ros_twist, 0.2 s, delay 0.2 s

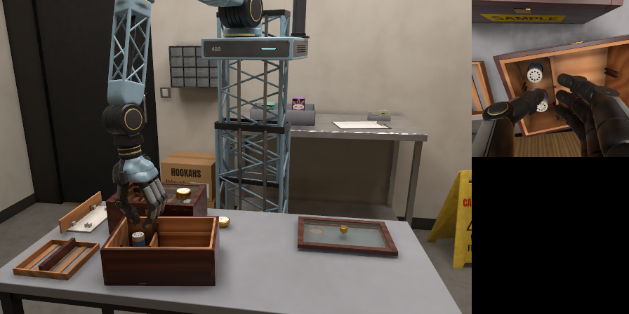R 715 -54 938, -1 12 -99, -15 98 12, 18, tips 0 -22 176, 30 20 178, 0 20 178, -30 20 178. Base. Camera 1521 530 1394, -90 -34 -28, -35 94 0

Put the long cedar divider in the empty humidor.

twist: {linear: {x: -0.038, y: -0.135, z: 0.010}, angular: {x: -0.01, y: 0.01, z: -1.26}}
gripper: {position: 0.018}
thumb: {thumb_x: 0.000, thumb_y: 0.000, thumb_z: 0.000}
index: {index_x: 0.000, index_y: 0.000, index_z: 0.000}
middle: {middle_x: 0.000, middle_y: 0.000, middle_z: 0.000}
ring: {ring_x: 0.000, ring_y: 0.000, ring_z: 0.000}
cmd_vel: {linear: {x: 0.000, y: 0.000}, angular: {z: 0.00}}
